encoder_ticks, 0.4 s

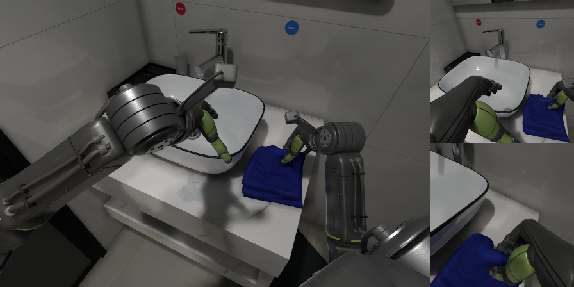R joints 1 16 38 123 20 -91 29, 392 -449 81, 26 25 -93, 67 -75 -2, 18, tips 15 16 125, 21 48 125, 4 49 126, -12 60 122, -28 49 109. L joints 71 -3 -66 106 40 -84 88, 386 -217 265, -11 -52 -85, -96 27 -4, 96, tips 15 12 123, 21 -106 124, 4 -106 125, -13 -107 122, -28 -104 102. Torso joints 333. Camera 92 -42 591, 61 -34 -72, -49 -87 0
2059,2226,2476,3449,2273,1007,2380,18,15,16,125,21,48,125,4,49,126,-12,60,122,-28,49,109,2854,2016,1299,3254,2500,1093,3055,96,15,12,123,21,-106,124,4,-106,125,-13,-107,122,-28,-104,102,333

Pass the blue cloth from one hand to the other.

2092,2302,2486,3566,2451,852,2401,0,19,59,111,18,29,115,5,41,120,-12,48,122,-28,49,109,2853,2016,1298,3254,2499,1093,3055,96,15,12,123,21,-106,124,4,-106,125,-13,-107,122,-28,-104,102,334
